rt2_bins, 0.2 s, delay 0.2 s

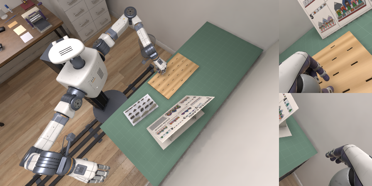R 401 -478 1164, 0 0 -100, 100 0 0, 96, tips 15 -12 123, 21 106 124, 4 106 125, -13 107 122, -28 104 102. L 526 262 873, 9 -4 -100, -93 36 -10, 4, tips 16 -33 124, 16 -61 125, 7 -43 74, -10 -40 66, -22 -39 59. Base. Camera 629 -346 1877, -19 35 -92, 94 32 -8

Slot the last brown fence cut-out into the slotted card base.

0 128 128 128 128 128 128 0 128 128 128 128 128 128 128 128 128 128 128 128 128 128 128 130 134 124 128 129 128 246 128 128 128 128 128 128 128 128 128 128 128 128 128 128 128 128 128 128
